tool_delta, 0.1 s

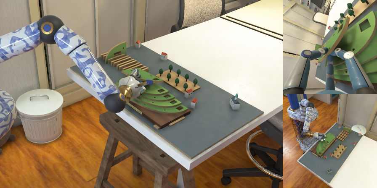R 15 774 1265, 30 20 93, -7 98 -19, 2, tips 0 -13 145, 5 5 144, -5 4 144. Base. Camera 864, 2 55 83, 100 -4 0

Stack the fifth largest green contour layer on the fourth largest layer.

R500503501500500500528t500526483i471482473m529482472 B500500500
